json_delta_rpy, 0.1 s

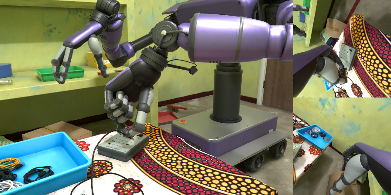R 919 -72 223, 0 0 -100, 100 0 0, 168, tips 26 -18 216, 37 182 218, 7 183 219, -22 184 213, -49 181 180. L 929 331 82, 46 38 -81, -19 93 33, 0, tips 29 -64 196, 32 -98 198, 12 -79 110, -18 -75 98, -39 -73 89. Camera 1246 934 393, -53 -81 -26, -83 55 -2

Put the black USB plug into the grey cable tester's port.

{"left": {"position": {"x": 3.4, "y": -3.8, "z": -2.8}, "rotation": {"roll": 0.0, "pitch": -1.6, "yaw": 1.8}}}
